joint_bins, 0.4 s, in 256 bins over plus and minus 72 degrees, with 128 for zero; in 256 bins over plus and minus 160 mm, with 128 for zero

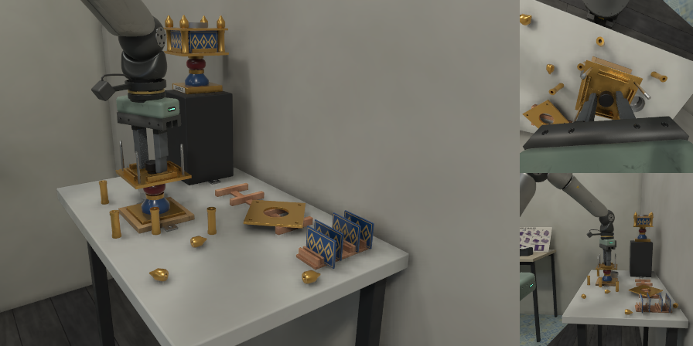R joints 8 31 36 102 -22 54 -165, 521 172 106, 1 0 -100, -39 92 0, 35. Torso joints 499. Base. Camera 230 -583 357, 55 77 -32, 82 -57 1

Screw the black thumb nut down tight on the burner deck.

128 128 128 128 128 128 129 0 128 128 128 128
